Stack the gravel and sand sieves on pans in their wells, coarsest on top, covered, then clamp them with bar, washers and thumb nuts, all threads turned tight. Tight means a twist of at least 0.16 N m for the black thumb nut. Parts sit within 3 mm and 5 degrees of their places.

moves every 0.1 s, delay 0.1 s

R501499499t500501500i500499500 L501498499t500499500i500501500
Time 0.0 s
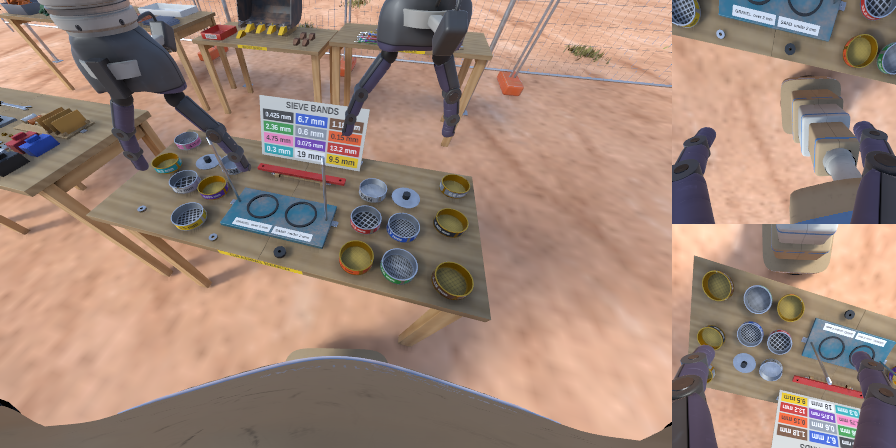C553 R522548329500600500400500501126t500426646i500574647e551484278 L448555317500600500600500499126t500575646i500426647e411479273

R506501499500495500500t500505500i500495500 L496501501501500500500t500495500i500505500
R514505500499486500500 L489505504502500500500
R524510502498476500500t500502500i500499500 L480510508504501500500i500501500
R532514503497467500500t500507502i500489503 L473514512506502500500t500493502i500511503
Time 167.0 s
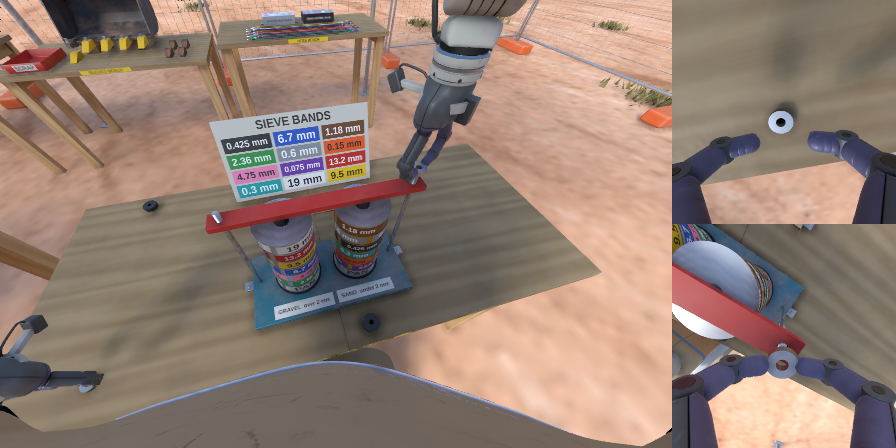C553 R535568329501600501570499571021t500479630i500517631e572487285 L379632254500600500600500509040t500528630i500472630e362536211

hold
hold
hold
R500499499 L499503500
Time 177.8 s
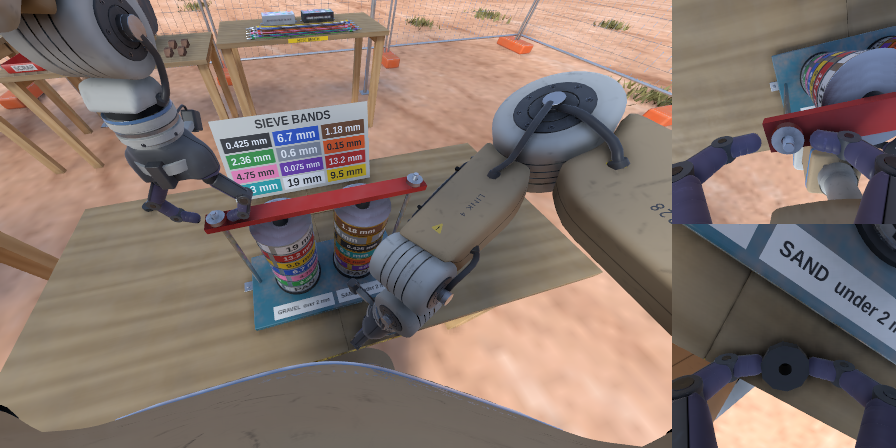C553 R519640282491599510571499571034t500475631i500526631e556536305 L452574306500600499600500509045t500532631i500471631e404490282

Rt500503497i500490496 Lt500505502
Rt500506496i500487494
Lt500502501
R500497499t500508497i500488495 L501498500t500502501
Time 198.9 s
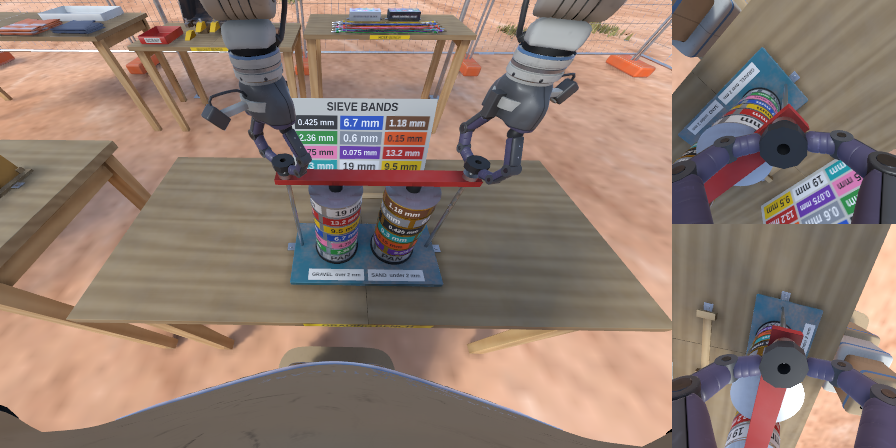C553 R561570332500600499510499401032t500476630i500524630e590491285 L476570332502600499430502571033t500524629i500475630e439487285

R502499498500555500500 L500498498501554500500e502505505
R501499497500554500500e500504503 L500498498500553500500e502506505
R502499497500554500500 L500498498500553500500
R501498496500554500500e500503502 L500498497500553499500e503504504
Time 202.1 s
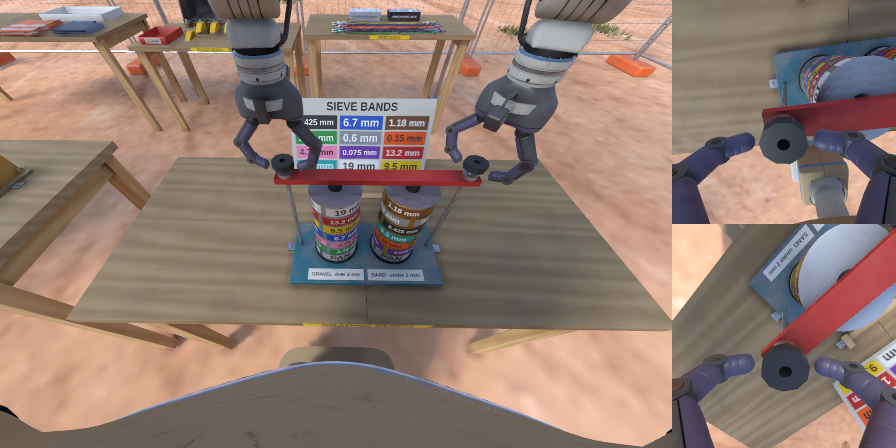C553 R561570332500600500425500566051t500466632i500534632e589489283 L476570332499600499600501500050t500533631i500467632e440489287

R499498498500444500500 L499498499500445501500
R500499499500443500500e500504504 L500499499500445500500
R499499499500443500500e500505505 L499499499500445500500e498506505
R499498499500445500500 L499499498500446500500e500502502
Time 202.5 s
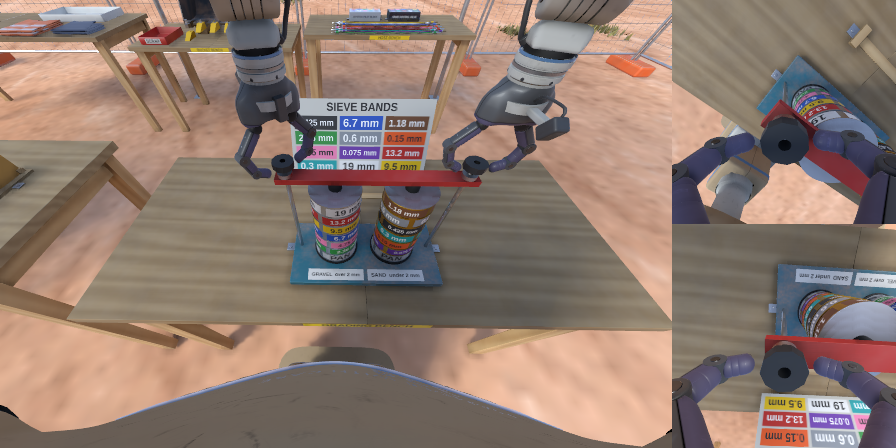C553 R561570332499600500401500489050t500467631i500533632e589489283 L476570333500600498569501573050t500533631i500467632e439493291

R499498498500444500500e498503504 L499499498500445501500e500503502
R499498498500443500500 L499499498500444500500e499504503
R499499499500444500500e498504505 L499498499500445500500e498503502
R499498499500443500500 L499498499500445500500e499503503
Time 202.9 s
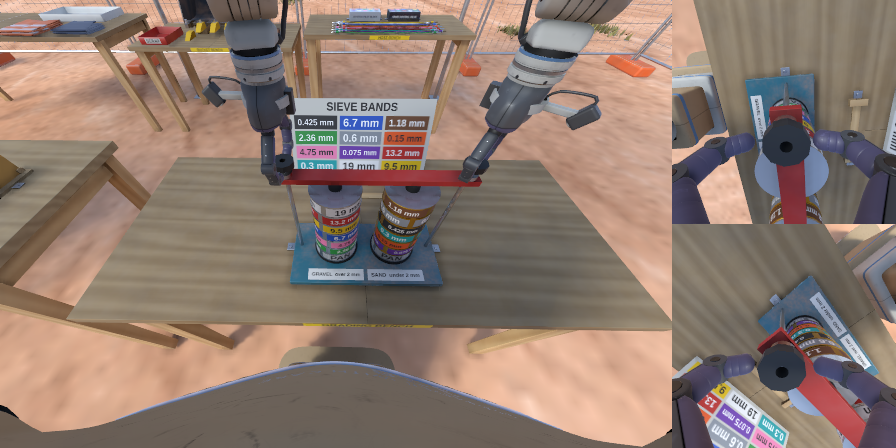C553 R561570332499600500440499420050t500467631i500533632e589488283 L476570332501600499495501600050t500533631i500467632e438493291

R499498499500444500500e498503504 L499498499500445500500e499503503
R499498499500444500500e499504505 L499499498500445500500e499503503
R499499499500443500500 L499499498500444500500e500503503
R500499499500445500500e498503504 L499499499500445500500e501503503
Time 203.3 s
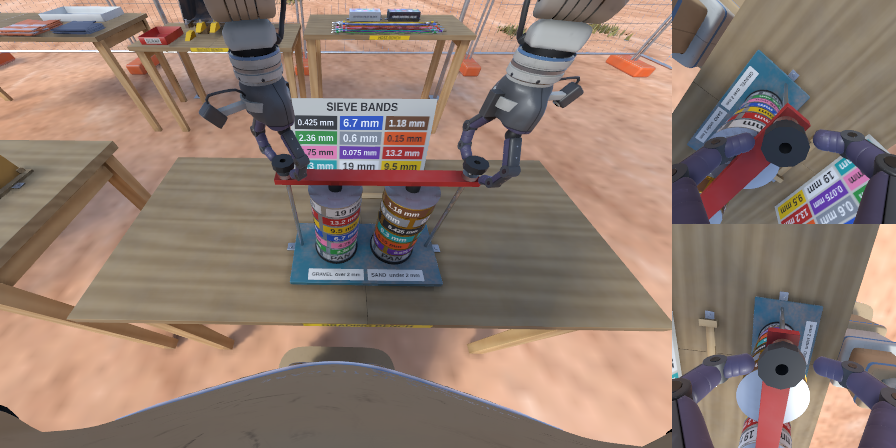C553 R561570332500600499519499402050t500467631i500533632e588489283 L476570332502600500424501565050t500533631i500467632e437493291

R499498499500444500500 L499499499500444500500e501503502
R499498499500444500500e500504504 L499499498500445500500e502503502
R499498498500443500500 L499499498500444500500e502503502
R500498499500444501500e501503503 L500498499500446500500e503503502
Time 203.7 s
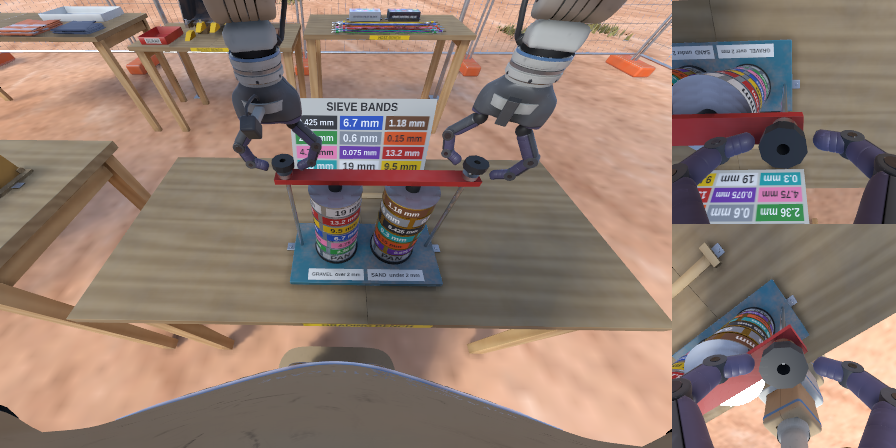C553 R561570332501600499585499447050t500467631i500533632e588488283 L476570332501600501401501489050t500533631i500467632e437492291

R499498499500444500500e501505504 L500498499500445500500e503503502
R499499499500443500500 L499499499500444500500e503503502
R500499499500444500500e500503503 L499499499500445500500e503503502
R499498499500445500500 L499498498500446500500e503504503
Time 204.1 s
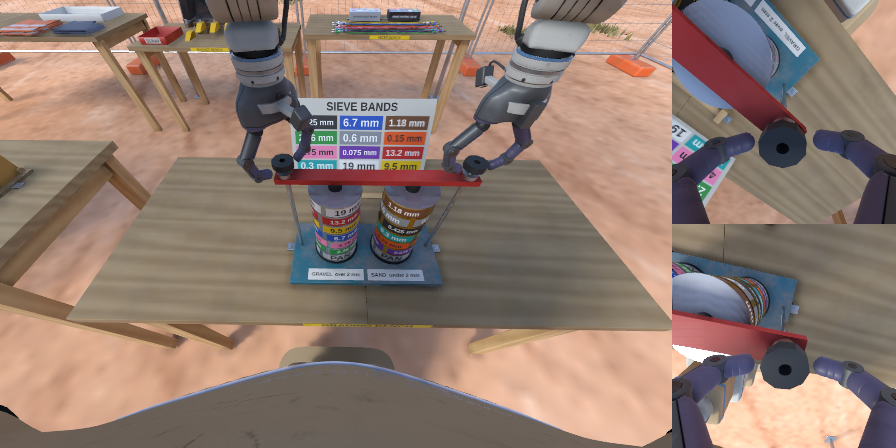C553 R561570332501600500596499527050t500467631i500533632e588488283 L476570333500600501439501421050t500533631i500467632e437492290

R499498499500452500500 L499498498500453500500
R499498498500462500500 L499499499500463500500
R499498498500479501500 L499499499500479500500
hold
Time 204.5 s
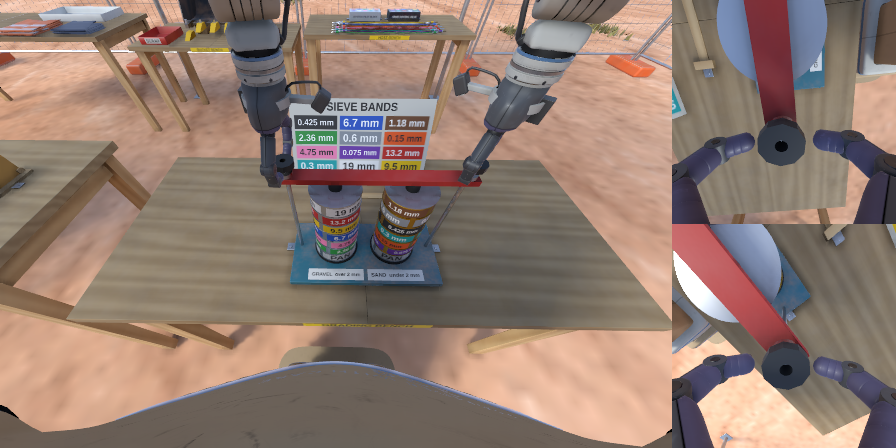C553 R561570332501600500562499579050t500467631i500533632e587487282 L476570333499600501497501400050t500533631i500467632e438494292

R500499499500499500500
hold
Rt500504499i500495499 Lt500495499i500505499
R499498499500501500500
R499498499500503500500t500504499 L500499499500502500500i500504499
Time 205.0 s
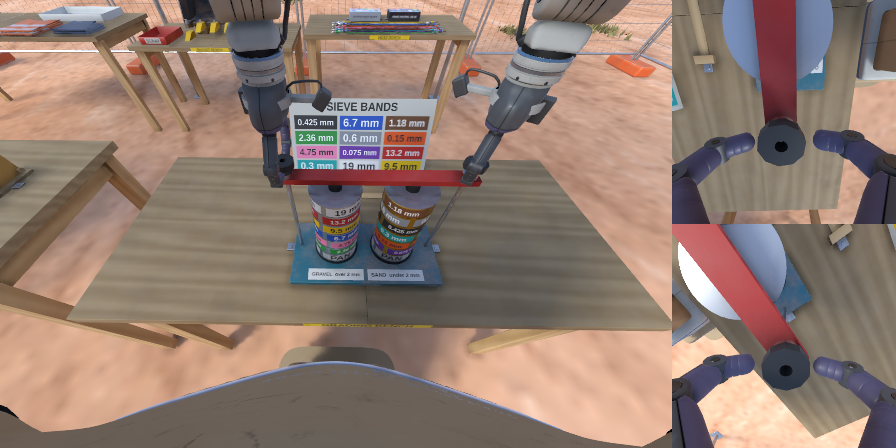C553 R561570332500600500560500580048t500467631i500532632e587487281 L476570332499600501499501400048t500532631i500468632e438494292

R500498499500506500500i500495499 L500499499500506500500t500493499i500506499
R500498499500511500500t500508499i500494499 L499498499501512500500i500506499
R499498498500522500500t500507500 L499498498501522500500
R499499498500533500500t500504500i500499500 L499499498500532500500t500501500i500502499e500496497
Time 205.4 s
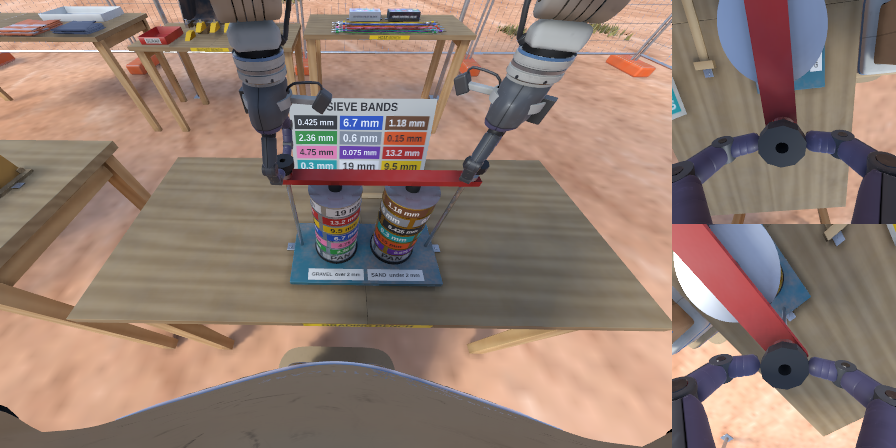C553 R561570332500600500567500574037t500473630i500526631e587487282 L476570333499600501490501401034t500524630i500474631e438494292

R499499498500544499500t500500499i500495498 L499499498500543499500t500499499i500507497
R499499499500551499500t500502498i500490496 L499499498500550500500t500495497i500512495
R499499499500554500500t500505497i500486494 L499498498500553500500t500494497i500513494
R499498498501555500500t500506497e502508506 L499498498500554500500t500493497i500514494e503495494
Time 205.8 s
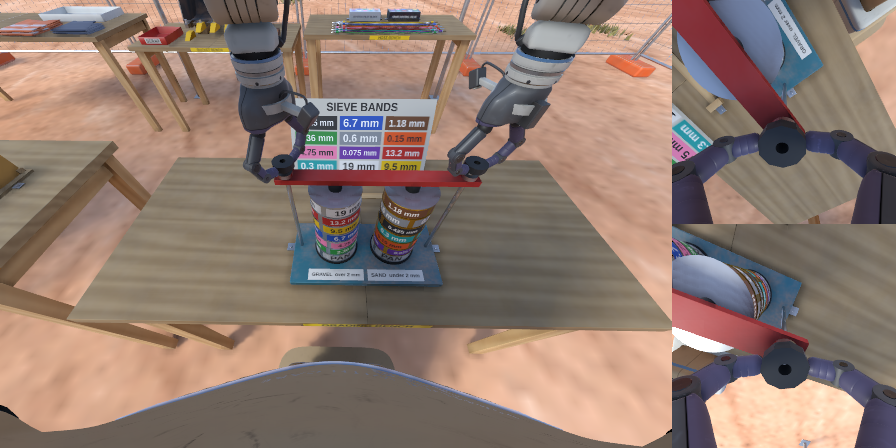C553 R561570332501600499597499523033t500475630i500525630e589490284 L476570332500600502436501423033t500524629i500475631e437491289

R499498498501555499500t500507497i500487495 L499498498500554499500i500513495
R499498498500555499500t500508497e497503504 L499498498500554499500
R499498499500554500500 L499498498500553500500
R499498498500555500500e497501502 L499498497500554500500e504501500
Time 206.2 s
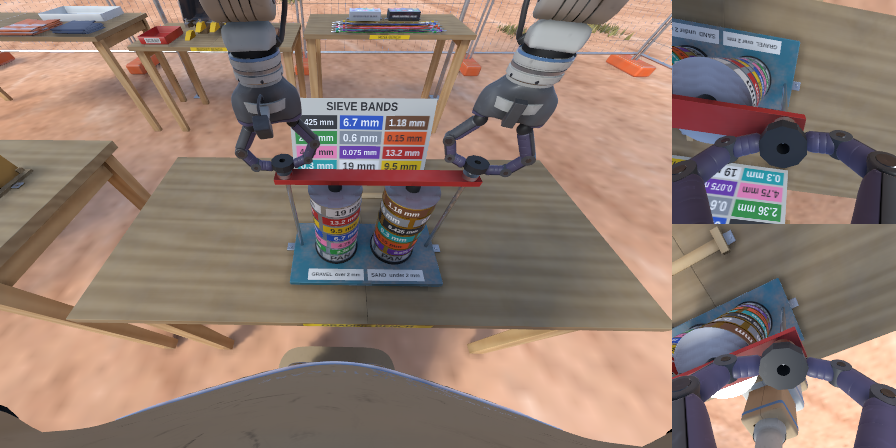C553 R561570332500600499585499447032t500475629i500523630e590491285 L476570332501600501400501490032t500524629i500476630e438488286

R500498498500555500500 L500498498500554500500
R499498498500555499500e498502503 L499498498500554499500e502504504
R500498498500555500500 L499498497500554500500e501505505
R500498498500555500500e499502503 L499498497500554500500
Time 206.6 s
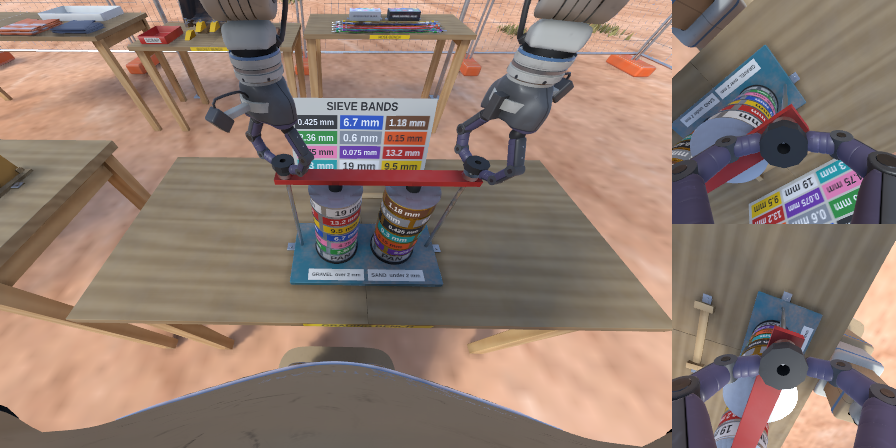C553 R561570332500600499520499402032t500475630i500523630e590491284 L476570332501600500423501564032t500524630i500476630e439487285

R500498498500555500500e498502502 L500498498500554500500e503504504
R500498498500554500500e498501502 L499498498500553499500
R500498498500554500500 L499498498500553499500e502505505
R500498497500556500500e499503503 L500498497501554500500
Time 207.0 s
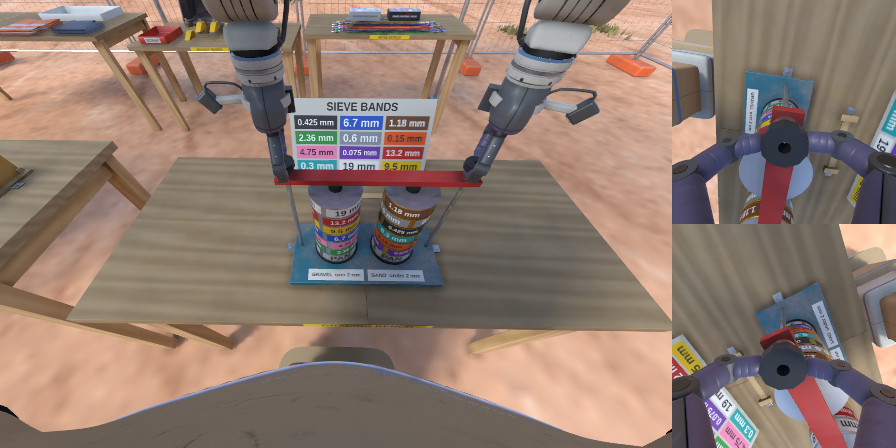C553 R561570332499600500444499417032t500475630i500523630e591491284 L476570332501600498491502600032t500525630i500477631e440487285

R500498497500555500500 L500499497500553500500e504505504
R500498497500555500500e499503503 L500498497500554500500
R500498497500555500500e499503503 L500498497500554500500e503505505
R500498497500556500500e498502503 L500498497500554499500
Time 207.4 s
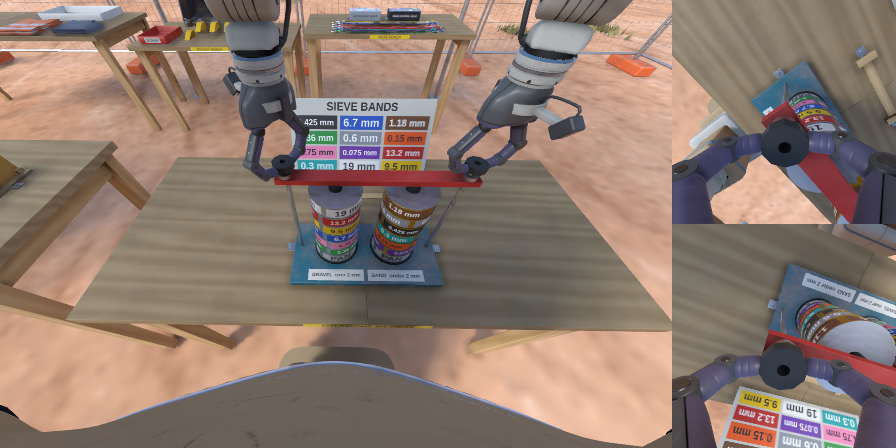C553 R561570332499600500401499483032t500475630i500523630e591491284 L476570332500600498564502577032t500525629i500477630e441487284

R499498497500556500500e498502503 L500498497500554499500e502505505
R499498497500555500500e498503503 L500498497500555500500e503505504
R499498497500554500500e498503503 L500498497500554500500e503505504
R499498497500554500500 L499498497500553500500e503504503
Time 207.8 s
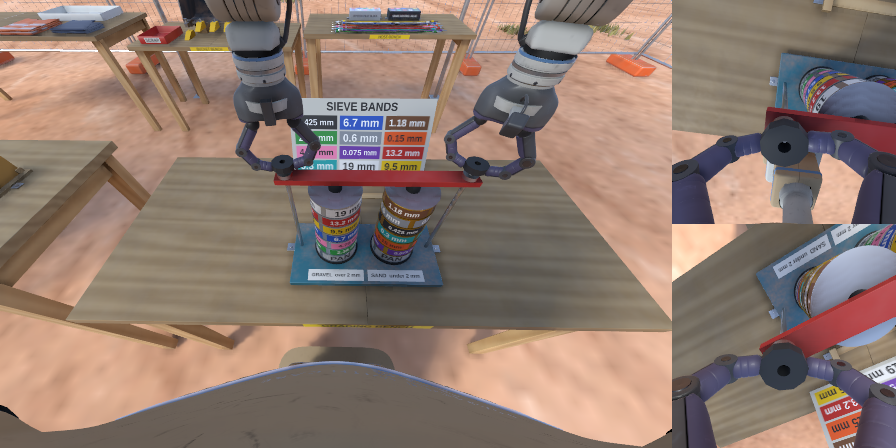C553 R561570332500600500420500560032t500475630i500524630e591491284 L476570332499600499600501507032t500525630i500477631e441487284

R499498497501554500500e498503504 L499498497500553500500e502503503
R498498497501554500500e497502503 L499499497500552500500
R498498497500547500500 L499498497500545499500
R498498497500537500500 L499498497500537499500
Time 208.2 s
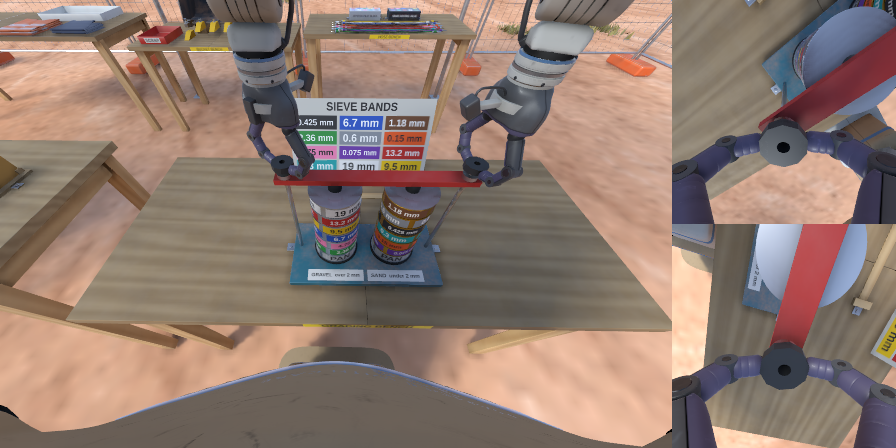C553 R561570331500600501487499599032t500476630i500524631e591491284 L476570332498600500576501435032t500524629i500476631e441487284

R498498498500521500500 L499499497500521500500
L499498497501508500500
R498498498500501500500
hold
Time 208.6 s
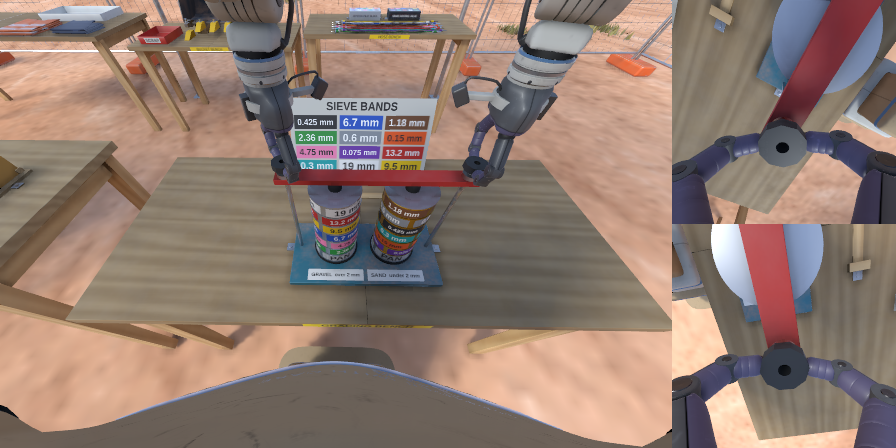C553 R561570331500600500522500598032t500476630i500524631e591492285 L476570332498600501549501413032t500523629i500475631e442485282

Rt500505498i500490496 Lt500495498i500510496
R498498498500498500500t500502499i500496499 L498498497500498500500t500498499i500504499
R498498498500495500500t500499500i500501500 L498498497500495500500t500501500i500499500
R498498498500486500500t500497500i500503500 L498499498500486500500t500503500i500497500
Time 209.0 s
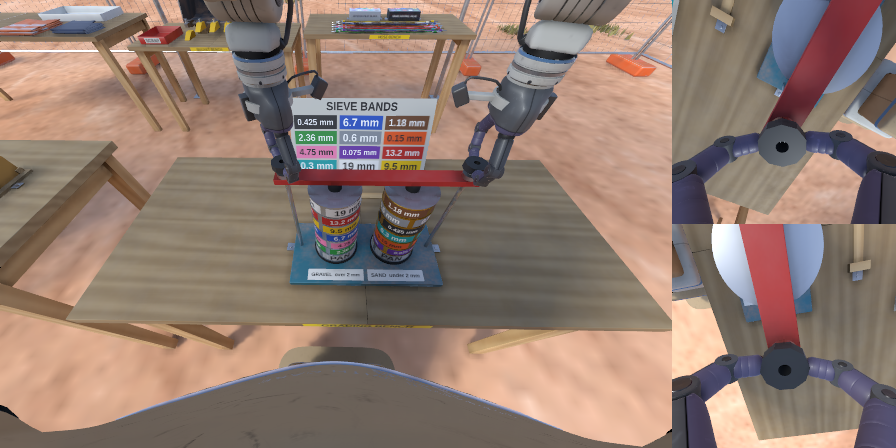C553 R561570332500600500521500598033t500476630i500525631e591493285 L476570332498600501550501414033t500524630i500474631e442485282

R498498498500475500500t500495500i500504500 L499499498500475500500t500506501i500496499
R499499499500461500500t500492501i500508501e495496499 L499499499500461500500t500509502i500493501
R499499499500450500500i500508501 L500499500500451500500i500493501
R499498499501445500500t500496501i500505501 L499499500500446500500i500496501
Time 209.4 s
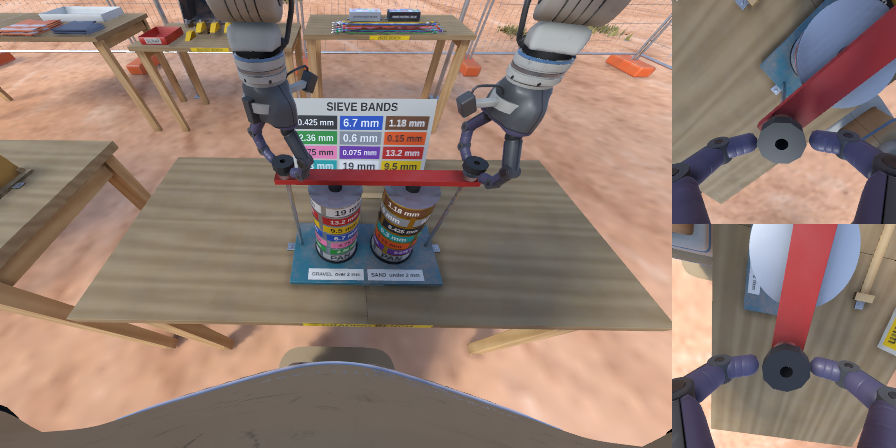C553 R561571332500600500477500597046t500469630i500531632e590491285 L476570332498600500582501443047t500531631i500468632e441487284

R499498499500443500500i500501500 L499499499500444500500t500501500i500499500
R500498499500444500500i500499500 L499499499500445500500i500501500
R500498499500444500500e500504503 L499499499500445500500
R499499498500443500500i500499500 L499498499500444501500
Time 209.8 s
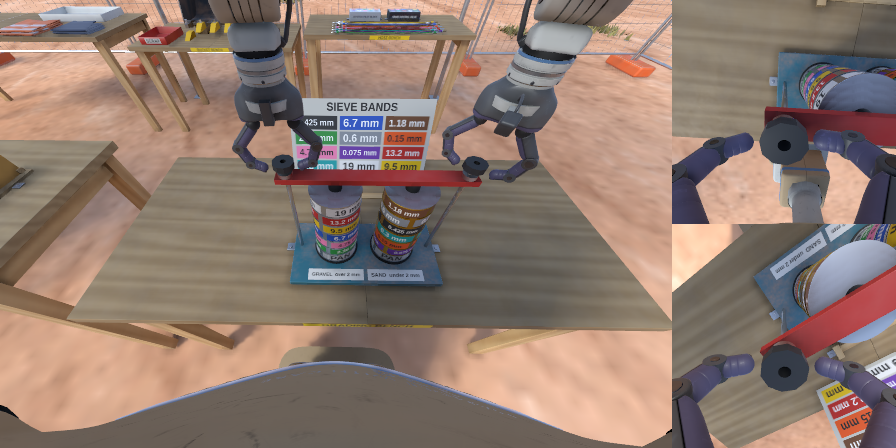C553 R561570332500600500413499549051t500467631i500534632e589489283 L476570333500600499598501521051t500533631i500466632e440490288

R499499499500444500500e499504504 L499498498500446501500
R499498499500443500500 L500499498500445501500e500506505
R499498499500444500500e499503504 L499499499500445500500e499502502
R499498498500444500500 L499499498500445500500
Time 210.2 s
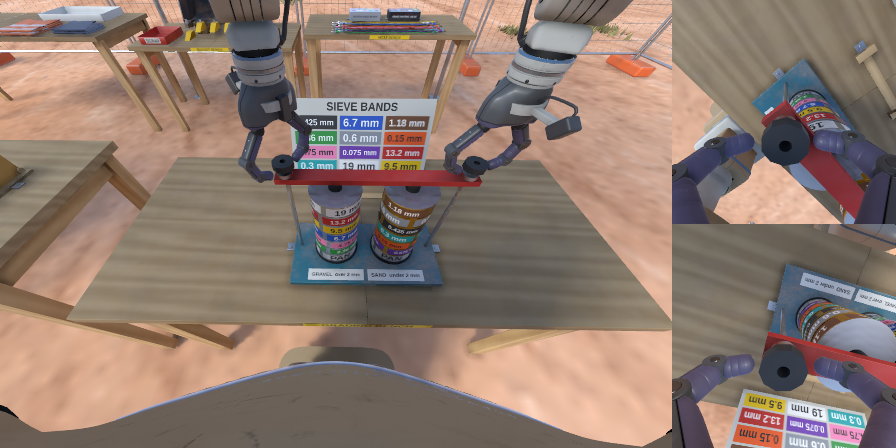C553 R561570332499600500405499468051t500466631i500534632e589489282 L476570332500600498552501585050t500533631i500467632e439493291

R500499499500445500500e499504504 L499499499500446500500e498504504
R499499499500444500500e499505505 L499499499500445500500e500502501
R499498499500443500500 L499498499500444501500e500500499
R499498499500444500500e498503504 L499498498500445500500e499502502
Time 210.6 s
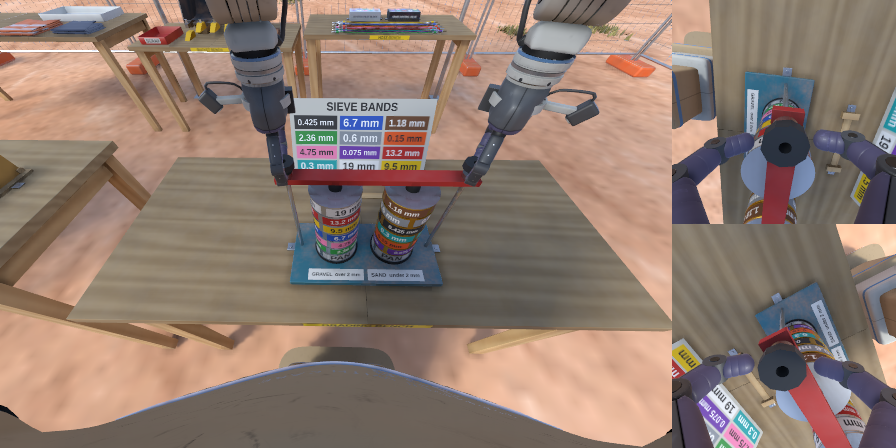C553 R561570332499600499458499409051t500466631i500534632e589489283 L476570333501600499475501597050t500533631i500467632e437493291

R499498499501444500500 L499498498500445500500e499503503
R499499499500443500500e499503504 L499499498500444500500e499504503
R500498498500445500500e499504504 L500499499500446500500e501503502
R499498499500445500500 L499499499500445500500e501503502
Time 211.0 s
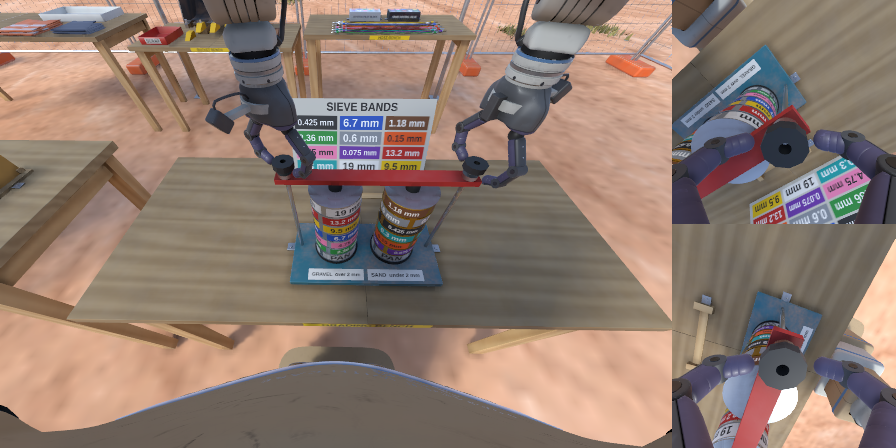C553 R561570332500600499539499408051t500466631i500534632e588489283 L476570332501600500412501548050t500533631i500467632e437493291

R499498499500444500500e499503504 L499499498500445500500e501503502
R499498498500442500500 L499498498500444500500e501503503
R500499499500443500500e501504504 L500498499500444500500e503503502
R500499499500444500500e501505504 L500499499500445500500e503503501
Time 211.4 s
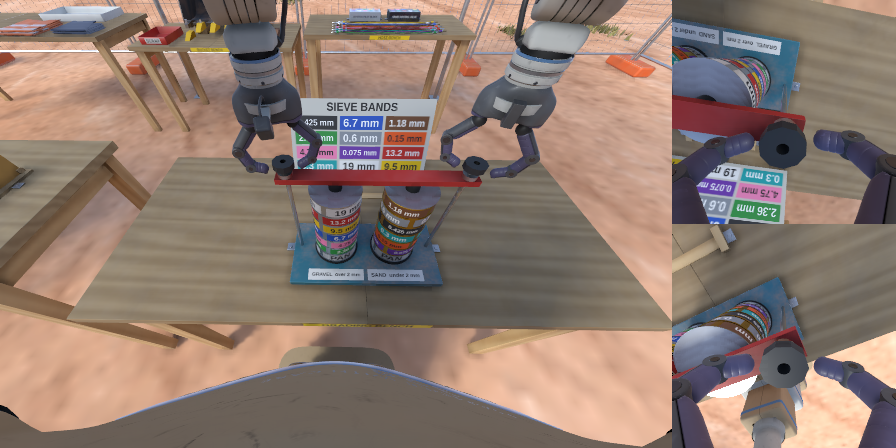C553 R561570332501600499594499465051t500466631i500534632e588489283 L476570332501600501405501470050t500533631i500467632e436493291

R499498499500443501500 L499499499500444500500e503503502
R499498498500444500500e498500501 L499498499500445500500e503503503
R499498498500444500500e499502503 L499498498500445500500
R499499499500453500500 L499499498500453500500e503506505
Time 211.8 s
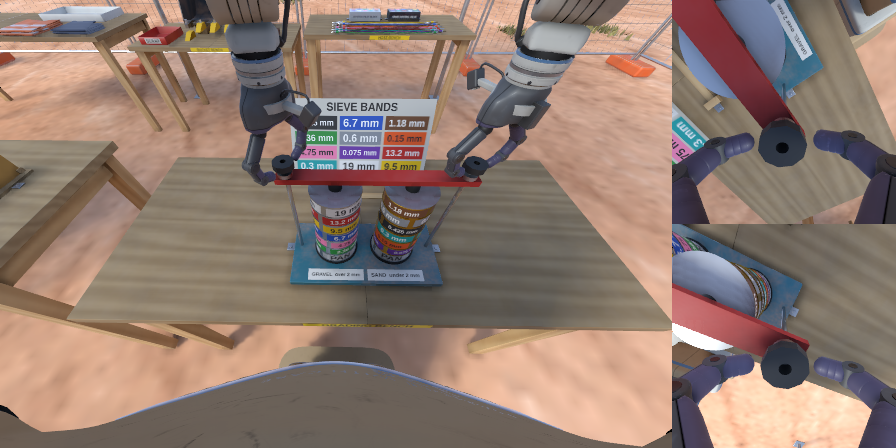C553 R561570332501600500589499546051t500466631i500534632e588488283 L476570333500600501456501410050t500533631i500467632e437492291

R499499500500463500500 L499499499500463500500
R499498499500478500500 L499498499501479500500
L499499499
hold
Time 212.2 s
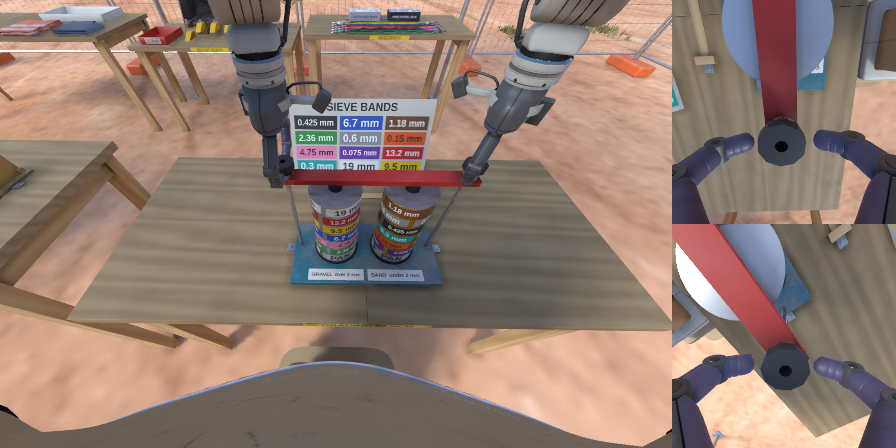C553 R561571332501600500560499580051t500466631i500534632e587487282 L476570332499600501500501400050t500533631i500467632e438494292

hold
R500498499500501500500t500505499i500495499 L500498499500501500500t500495499i500505499
R500498499500503500500 L499498498500503500500
R499498498500507500500i500495499 L499499498500506500500
R499499498500512500500t500504500i500495499 L499499499500511500500t500497499i500506499e502499499
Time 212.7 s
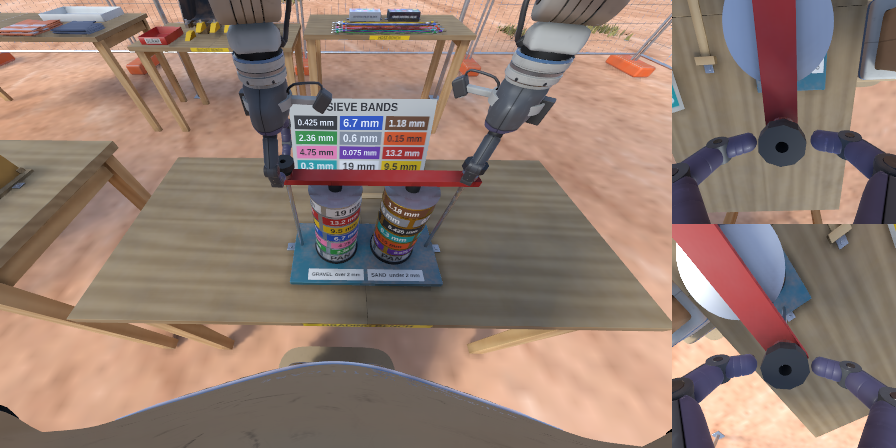C553 R561570332501600500561500579044t500470630i500530631e587487282 L476570332499600501498501400044t500530631i500470631e438494292

R499499499500522500500t500507500i500494500 L499499499500522500500t500493499i500506499
R500498499501533500500t500506500 L499498498500533500500t500494500
R499498499501543500500i500501500 L499499498500543500500i500500499
R499499498500551500500t500500499i500495498 L500499498500550500500t500502500i500504499
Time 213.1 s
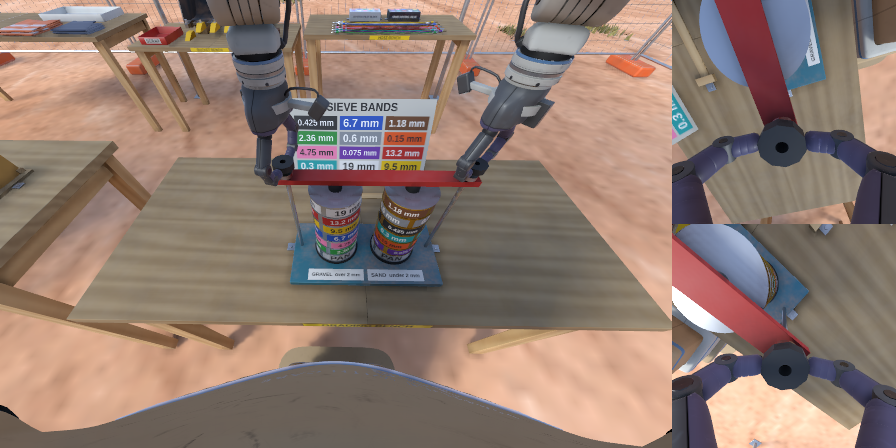C553 R561571332500600500582500557034t500475631i500526631e589489283 L476571332499600501468501405034t500524630i500474631e438492290

R500499499500555500500t500503497i500490495 L499499498500553500500t500499498i500509497e503494494
R500499499500554499500t500505496i500485493e498506506 L499498499500553499500t500496497i500514495
R499498499500554499500t500506497i500488495 L499498498500553499500t500494497i500513494
R499497499500554500500t500508497i500488496e498503503 L498498498500553500500t500493497i500513494
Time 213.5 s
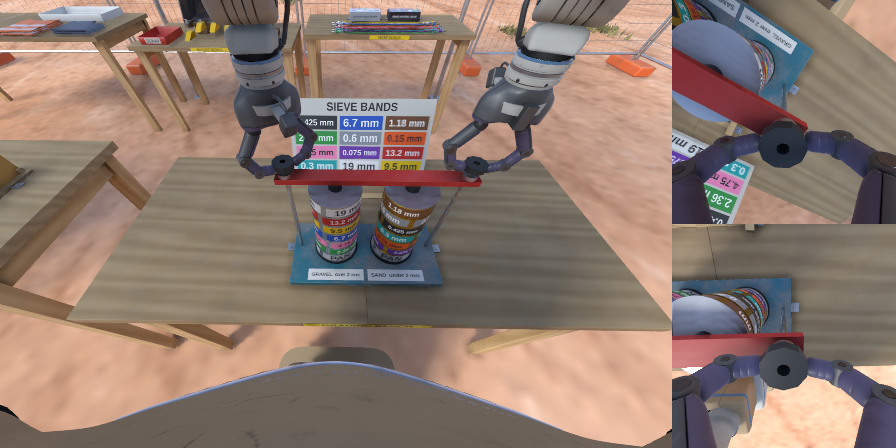C553 R561571332500600500598500483032t500475629i500524630e590491285 L476571332500600501411501454033t500525629i500475631e438488287

R499498499500555500500e498502502 L499498498500554500500e504501500
R499498498500554500500t500508497i500488495e497501502 L499498498500553500500i500513495e501504504
R499498499500555500500 L499498498500554499500t500493497
R500498498500555500500e499503504 L499498498500553499500e501504504
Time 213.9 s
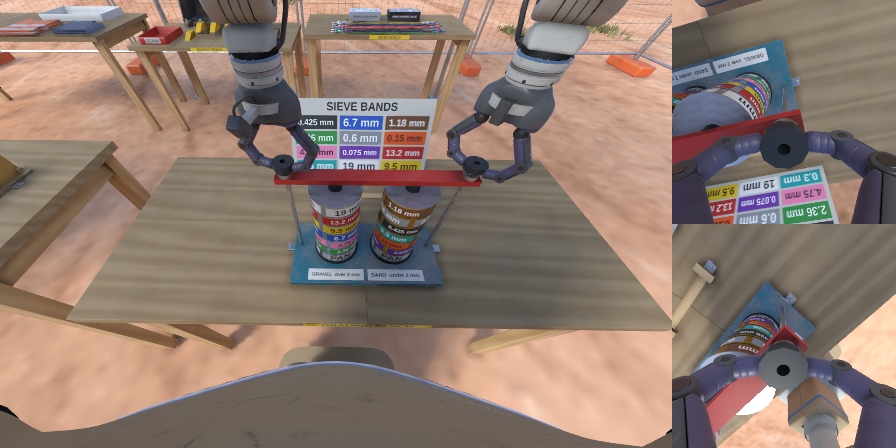C553 R561571332500600499557499418032t500475630i500523630e590491285 L476570332501600500405501530032t500524629i500476630e439487285

R500498498500555500500 L499498498500554500500e502505505
R500498498500555499500e498502503 L500498498500554500500
R500498498500556500500e498501502 L500499498500555500500e504504503
R500498498500555500500 L500498498501554499500e502505505
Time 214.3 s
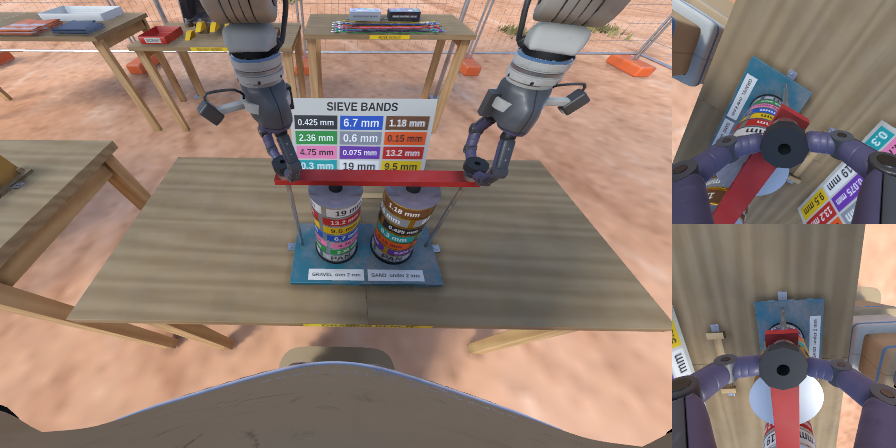C553 R561571332500600500480499402032t500475630i500523630e591492285 L476571332501600499454501589032t500525629i500476631e440487285

R500498498500555500500e499503503 L500498498500554499500e502505505
R500498497500554500500 L500498498500553500500e504505504
R500498497500555500500e499502502 L500499498500554500500
R500498497500555500500 L500499497500554500500e505504503
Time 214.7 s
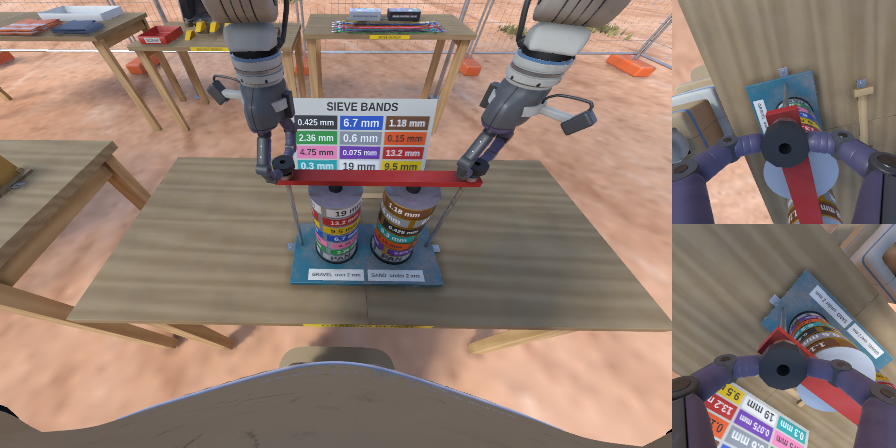C553 R561571332500600500416500446032t500475630i500523630e591492284 L476571332501600498530501595032t500525630i500477631e440487285

R500498497500555500500e499502503 L500498497500553500500e503505504
R500498497500556500500 L500498497500554499500e503505504
R499498496500554500500e499503503 L500498497500554499500e503504503
R499498496500554500500e499502503 L500498497500554500500e503505503
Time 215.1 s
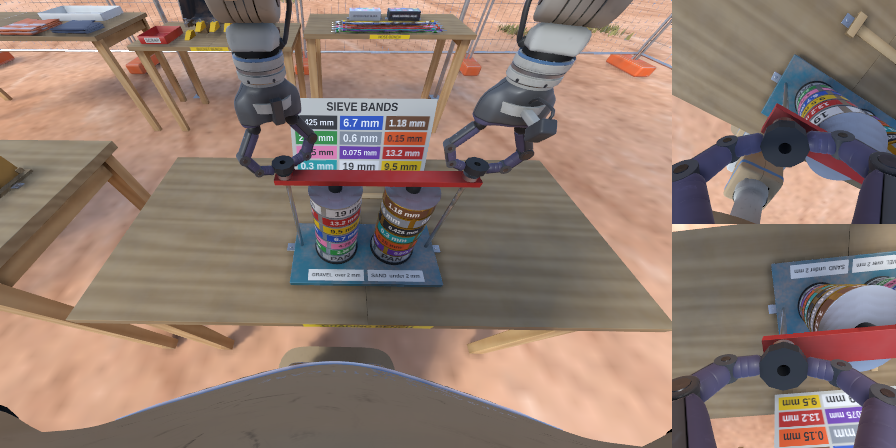C553 R561571332500600500403500524032t500475630i500524630e591492284 L476571332499600498589501546032t500525629i500477631e441487285

R499498496500554500500e497500502 L500498496501553500500e503504503
R499498497500555500500e498503503 L500499496500554500500e502504504
R498498497500554500500e498503503 L500498496500553500500e502503503
R498498497500553500500 L499498496500552500500e501503502
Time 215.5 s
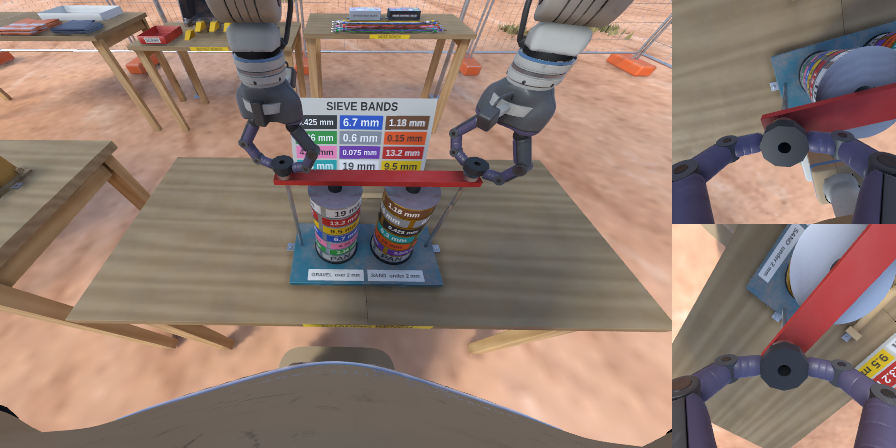C553 R561571331500600500450500586032t500476630i500524630e591491284 L476571332498600499595501468032t500525629i500476631e441487284

R498498497501546500500 L499499496500546499500
R498498497501537500500 L499499497500537499500
R498498497500522500500 L498498497500521500500
hold
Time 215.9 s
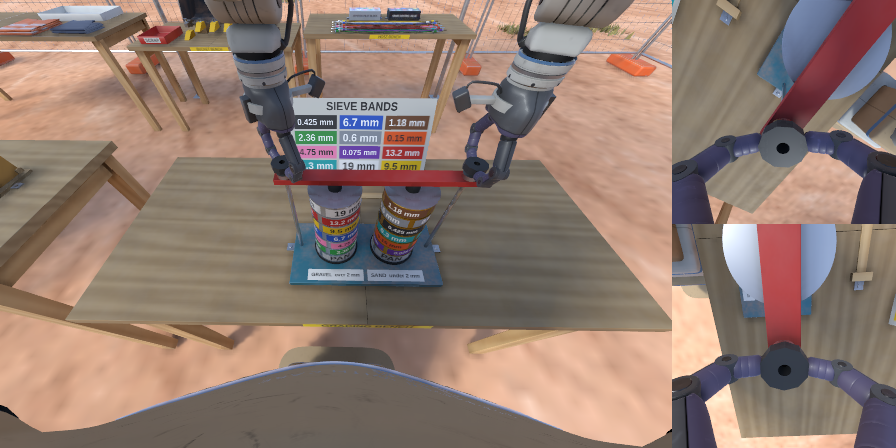C553 R561571331500600501515499599032t500476630i500524630e592493285 L476571332499600500555501416032t500524629i500475631e441486283

hold
hold
R498498498500498500500t500503499i500493498 L498499497500498500500t500497499i500507498
R498498498500495500500t500499500i500499500 L498499497500495500500t500499500i500501500
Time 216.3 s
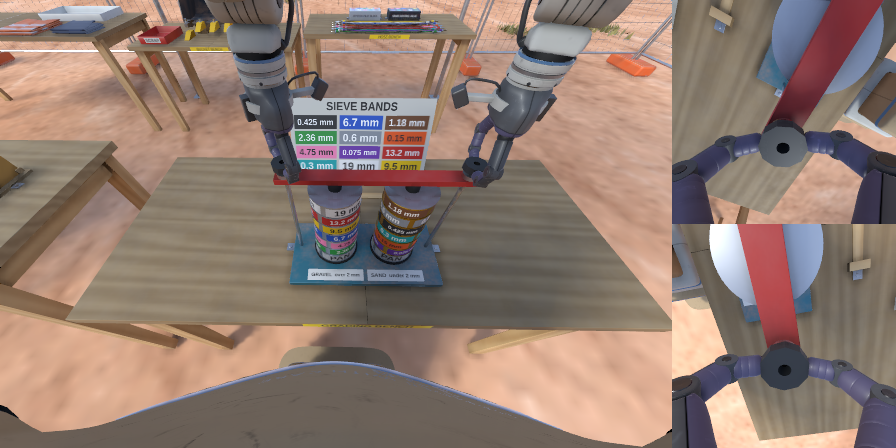C553 R561571331500600501522499598032t500476630i500524630e592493285 L476571332498600500549501413032t500524629i500475631e441486283

R498498498500486500500t500498500i500502500e495498501 L498498497500486500500t500502500i500498500
R498498498500476500500t500496501i500504500 L498499497500474500500t500504500i500497500
R498498498500462500500t500492502i500508501 L499499498500460499500t500509502i500493501
R499499499500453500500t500493501i500508501 L500499500501451500500i500493501
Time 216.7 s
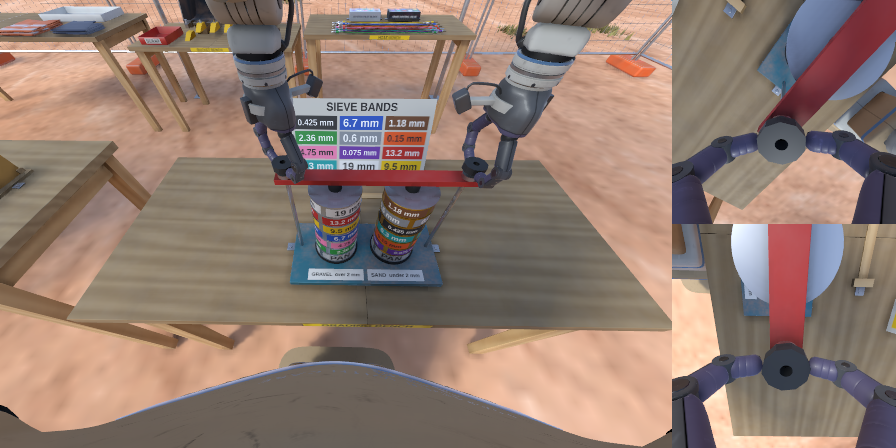C553 R561571332500600501496499600039t500473630i500528631e591492285 L476571332498600500571501430039t500527630i500472631e441487285

R500499500500449500500 L499499500501447500500t500505501
R500498499500447500500i500501500e494494497 L499499499500446500500i500498500
R499498498500448500500e496498499 L499499499500447500500
R499498499500447500500 L499498499500446500500i500501499
